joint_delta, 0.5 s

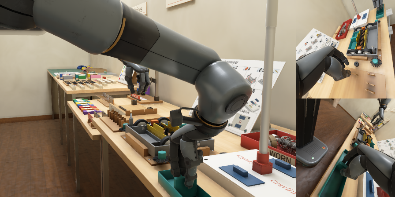R joints -9 65 -20 110 94 -63 -80, 362 -316 867, 0 -1 -100, 0 100 -1, 17, tips 17 30 124, 25 64 125, 6 63 125, -13 40 67. L joints 18 91 -51 128 69 -26 1, 448 260 972, -1 0 -100, -68 73 1, 16, tips 16 -31 124, 25 -63 124, 6 -63 124, -13 -40 66. Torso joints 796. Base. Camera 84 -846 1130, 34 92 -16, 94 -35 0

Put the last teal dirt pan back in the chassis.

R502497497496498501498483t501507499i500494499m500494499r500500500 L500500500500500500500501t500500500i500500501m500500500r500500500 B500500500
